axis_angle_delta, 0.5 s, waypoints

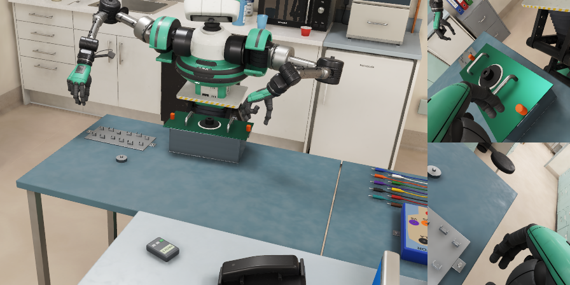R 408 -400 972, 0 1 -100, 100 9 0, 25, tips 15 27 124, 24 67 126, 6 67 125, -10 40 66, -21 39 59. L 404 293 1021, 0 0 -100, 21 98 0, 54, tips 15 -13 125, 24 -82 126, 6 -82 126, -10 -40 66, -21 -39 59. Base. Camera 2049 599 1750, -86 -24 -45, -30 95 6

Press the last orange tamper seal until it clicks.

right position: 0.1 0.0 0.0; rotation: -0.02 1.00 0.08 0.1; gripper: 2.5; thumb: 0.0 0.0 0.0; index: 0.0 0.0 0.0; ring: 0.0 0.0 -0.1; little: 0.0 0.0 0.0
left position: 5.5 4.5 2.1; rotation: 0.95 0.21 -0.21 0.1; gripper: 6.0; thumb: 0.0 0.3 0.0; index: 0.0 -0.3 0.0; middle: 0.0 -0.3 0.0; ring: 0.0 0.0 -0.1; little: 0.0 0.0 0.0
base: 0.0 0.0 0.0
